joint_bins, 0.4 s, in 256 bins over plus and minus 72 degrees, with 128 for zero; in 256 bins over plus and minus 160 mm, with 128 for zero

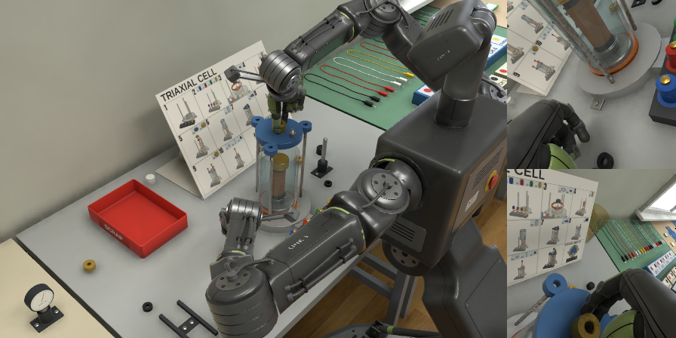R joints 126 -13 -99 82 107 -113 145, 381 77 265, 0 -3 -100, 51 -86 2, 24, tips 16 26 124, 24 65 126, 6 65 125, -10 43 56, -22 42 51. L joints 110 89 -133 138 63 -39 17, 323 253 33, -2 0 -100, -77 64 1, 18, tips 17 -24 106, 17 -71 108, 6 -43 74, -10 -40 66, -21 -39 60. Torso joints 364. Base. Camera -288 909 965, 53 -59 -62, -74 -67 1

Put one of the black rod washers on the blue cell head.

127 129 128 130 128 129 129 24 128 128 128 128 128 128 128 128 128 128 128 128 128 128 128 125 126 127 126 124 131 130 49 128 128 128 128 128 128 128 128 128 128 128 128 128 128 128 128 128 128 128
